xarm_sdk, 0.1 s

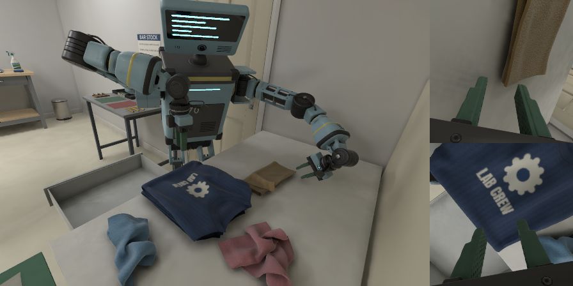R 420 -154 1030, -1 1 -100, 98 17 -1, 39. L 461 402 840, -67 -24 -71, -67 -23 71, 35. Base. Camera 1076 -266 1353, -85 31 -43, 33 94 4
right.set_servo_cartesian([419.6, -154.0, 1029.9, -179.6, -0.5, 100.0])
right.set_gripper_position(301)
left.set_servo_cartesian([460.9, 402.1, 840.2, 135.1, -0.1, -70.6])
left.set_gripper_position(273)
base.move(0.0, 0.0, 0.0)

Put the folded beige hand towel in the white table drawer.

right.set_servo_cartesian([419.7, -154.1, 1030.1, -179.6, -0.6, 100.0])
left.set_servo_cartesian([460.8, 402.2, 839.5, 134.9, -0.1, -70.1])
base.move(0.0, -0.1, 0.0)
